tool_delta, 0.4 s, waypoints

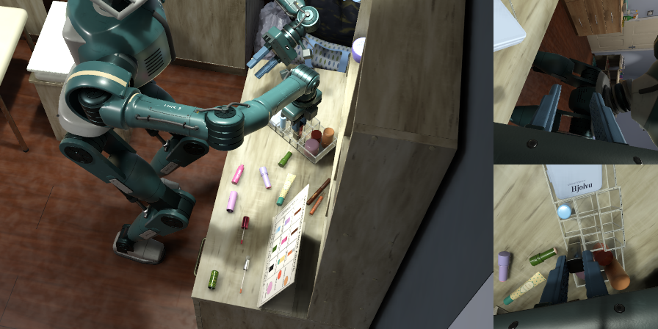R 159 1622 1107, 0 100 3, 71 -2 70, 19. L 39 1594 1276, -73 37 -57, -49 -87 5, 38. Base. Camera 1722, 1 86 52, 100 -1 0

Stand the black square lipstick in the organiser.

R499499526500500500481 L500498500500500500500 B500500500
